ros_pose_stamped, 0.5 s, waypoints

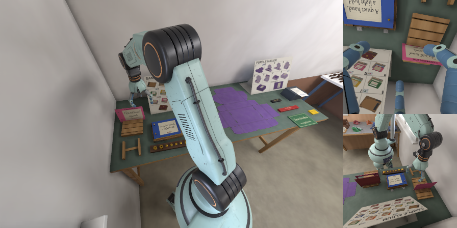R 536 -68 243, -2 -1 -100, 81 58 -2, 101, tips 0 -65 147, 47 27 146, -49 28 147. Base. Head -43 50. Camera 27 157 731, 47 -45 -76, -69 -73 0
pose: {position: {x: 0.5355, y: -0.0680, z: 0.2431}, orientation: {x: -0.458, y: -0.889, z: 0.008, w: 0.007}}
gripper: {position: 0.1011}
thumb: {thumb_x: 0.0000, thumb_y: -0.0649, thumb_z: 0.1470}
index: {index_x: 0.0466, index_y: 0.0270, index_z: 0.1465}
middle: {middle_x: -0.0494, middle_y: 0.0282, middle_z: 0.1467}
base: {forward: 0.0000, left: 0.0000, turn_left: 0.000}
head: {pan: -0.757, tilt: 0.865}

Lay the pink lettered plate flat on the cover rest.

pose: {position: {x: 0.6071, y: -0.0264, z: 0.2355}, orientation: {x: -0.773, y: -0.633, z: 0.041, w: 0.010}}
gripper: {position: 0.0622}
thumb: {thumb_x: 0.0000, thumb_y: -0.0469, thumb_z: 0.1470}
index: {index_x: 0.0277, index_y: 0.0158, index_z: 0.1466}
middle: {middle_x: -0.0297, middle_y: 0.0170, middle_z: 0.1468}
head: {pan: -0.755, tilt: 0.865}
